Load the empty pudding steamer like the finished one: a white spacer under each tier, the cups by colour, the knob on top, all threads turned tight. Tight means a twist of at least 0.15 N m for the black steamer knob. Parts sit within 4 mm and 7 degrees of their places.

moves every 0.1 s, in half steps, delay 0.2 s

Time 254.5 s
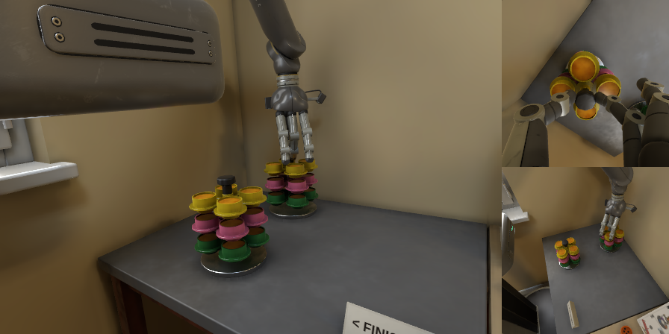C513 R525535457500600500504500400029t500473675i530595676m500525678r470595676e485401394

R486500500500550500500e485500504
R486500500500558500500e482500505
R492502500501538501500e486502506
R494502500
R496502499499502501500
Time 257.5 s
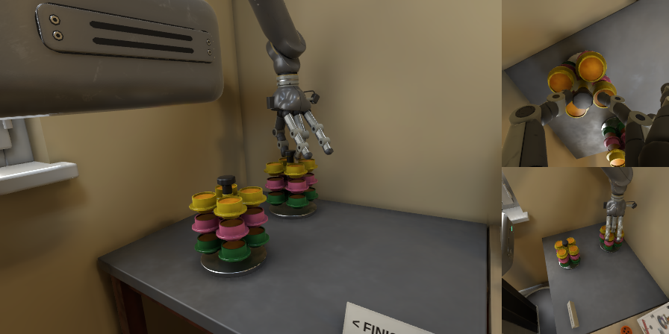C513 R524535456500600499543499410042t500466676i530623658m500531678r470619662e484401394

R497498500500504500500t500510500m500495500
R494498503501506501500t500507500m500495500
R497498503501508501500t500499500m500495500
R500498500500512500500m500495500
R500498500500522500500t500509498i500498502m500489497r500499501
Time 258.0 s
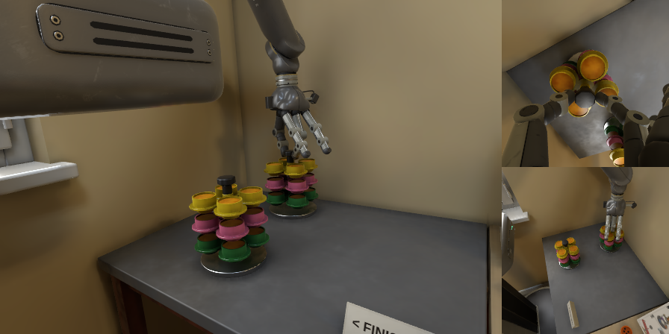C513 R524535457500600500539500408033t500470676i530624657m500527678r470624657e484401394

R499500501500530500500t500518495i500495504m500478492r500495504
R497500500500524500500t500524492i500493506m500469486r500491507
R497500500500514500500t500519493i500492506m500472488r500492507
R499500499500508500500t500520492i500492506m500470486r500492506
Rt500519493i500492506m500471487r500492506
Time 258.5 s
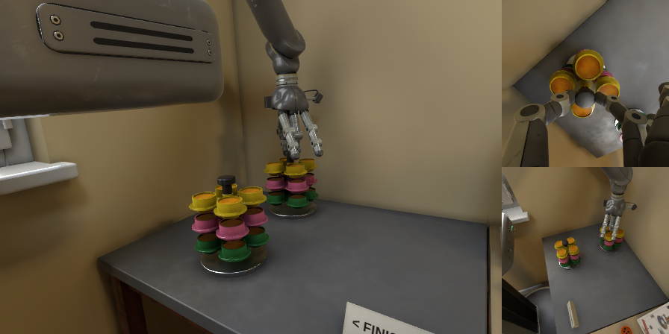C513 R524535457500600500522500402029t500473676i530619661m500525678r470618662e482401395

Ri500492505r500492505
Rt500520493i500492505m500470487r500492505
Ri500492505r500492505
R497498500500512500500i500492504r500492505
R497498500500522500500i500492504
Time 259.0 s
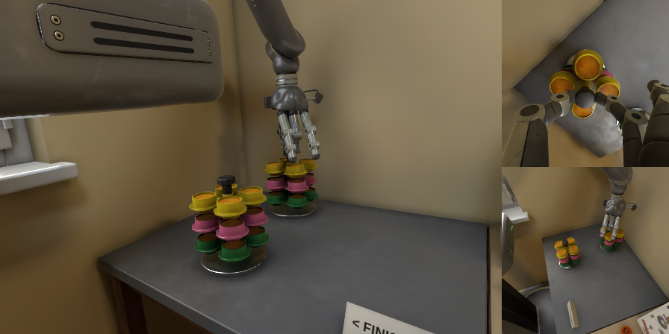C513 R524535457500600500520500402029t500473676i530607669m500524678r470607670e481401395

R497498500500528500500i500493504
R497498500500526500500
R497498500500518500500t500519493i500495503m500471487
hold
hold
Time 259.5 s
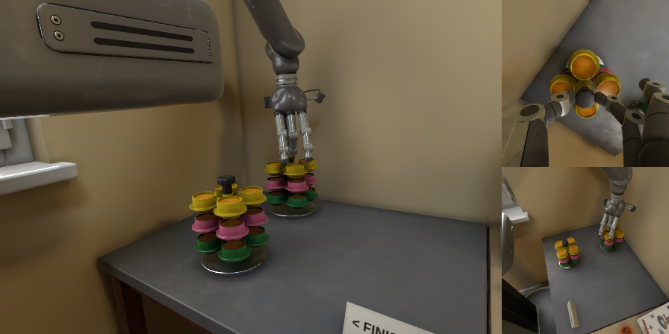C513 R524535457500600500502500400029t500473676i530597675m500525678r470600675e479402396

R496498501500518500500
R494498500500534500500
R494498500501544501500
R496498501501546501500e489504503
R496498501500532500500
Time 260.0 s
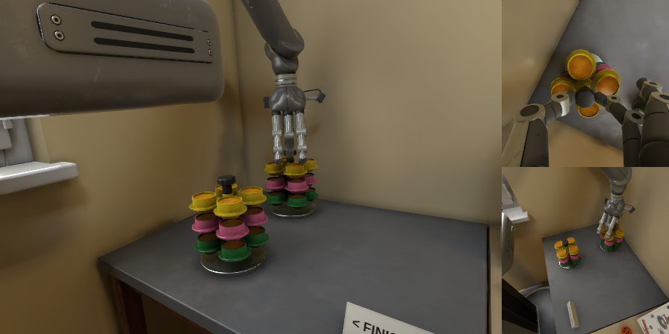C513 R524535457500600500481500402028t500473676i530594677m500524678r470600675e477403397

hold
Rt500520492m500470487
hold
R499498501501506501500
R499500501501520501500
R499500501500536500500
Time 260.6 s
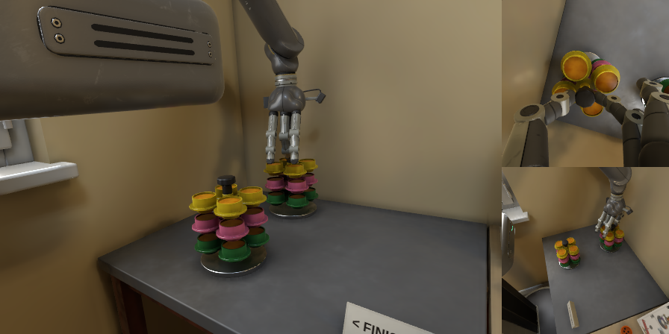C513 R523535457500600500469500405028t500473676i530594677m500524678r470600675e476403397

R499498501500546500500
R499500501500548500500
R501500501500532500500
hold
hold
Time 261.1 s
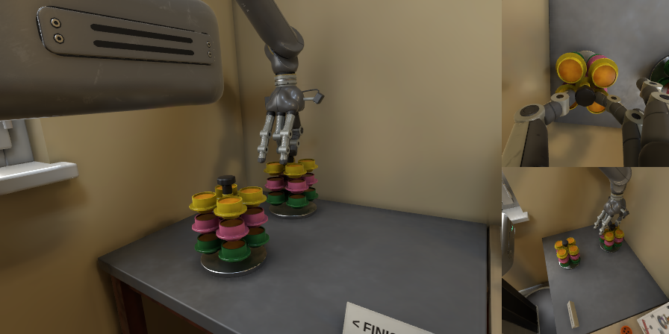C513 R523535457500600500442500418028t500473676i530594677m500524677r470600675e472405399

Rt500515495m500477491
Rt500505499m500492498
Rt500499500m500501500
Rt500498500m500502500
R501500499t500497500m500502500
R500500500500502500500t500496500m500503500
